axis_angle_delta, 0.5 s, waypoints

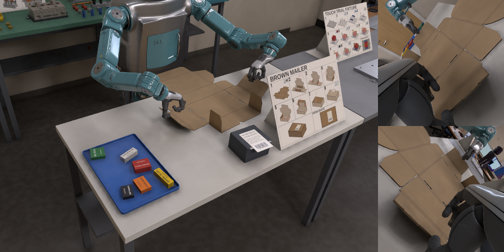R 588 -259 53, 14 8 -99, 1 100 8, 24, tips 17 19 107, 17 72 108, 6 44 74. L 589 245 52, 14 -8 -99, 0 100 -8, 25, tips 16 -18 107, 17 -73 108, 7 -43 75. Base. Camera 1520 -1017 905, -59 54 -60, 64 77 6

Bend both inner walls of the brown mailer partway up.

right position: 0.0 5.9 2.2; rotation: 0.60 0.47 0.65 0.5; gripper: 1.9; thumb: 0.0 0.6 -0.2; index: 0.0 0.0 0.0; middle: 0.0 0.0 0.0
left position: 0.0 -6.0 2.2; rotation: -0.72 0.41 -0.57 0.5; gripper: 1.9; thumb: 0.0 -0.6 -0.2; index: 0.0 0.0 0.0; middle: 0.0 0.0 -0.1
base: 0.0 0.0 0.0
